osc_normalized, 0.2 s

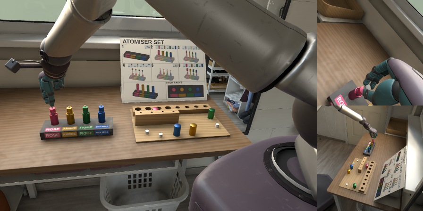R 701 321 122, 6 1 -100, 99 14 6, 5, tips 16 37 124, 24 57 125, 6 57 125, -10 43 56, -22 42 51. Camera -31 339 479, 76 -45 -47, -48 -87 7

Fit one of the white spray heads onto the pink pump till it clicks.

[0.006, -0.001, -0.026, -0.015, 0.003, 0.000, 1.00, 0.012, 0.075, -0.038, -0.006, -0.037, -0.018, 0.000, -0.038, -0.019, 0.000, 0.000, 0.000, 0.000, 0.000, 0.000]
